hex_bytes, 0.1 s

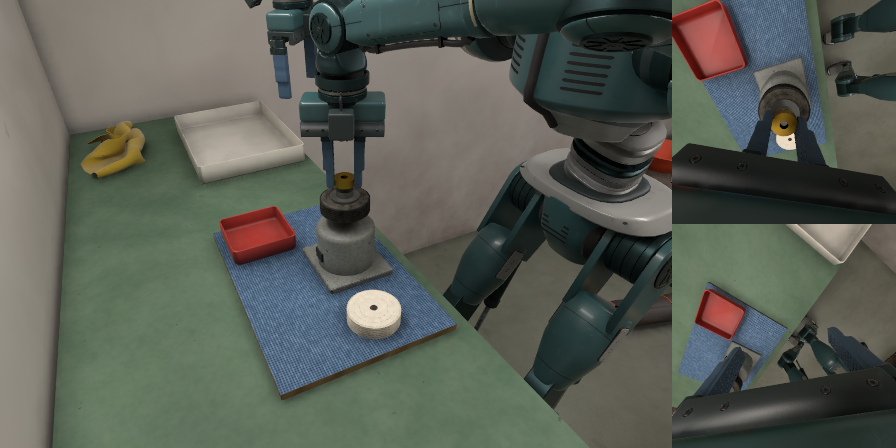R -73 244 821, 2 100 0, 33 -1 94, 110. L 3 317 588, 0 100 0, 100 0 -7, 29. Base. Camera 489, -2 56 83, 100 3 0

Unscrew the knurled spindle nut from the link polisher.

8008008008008008000008008008007FD8025FEFE9800800800
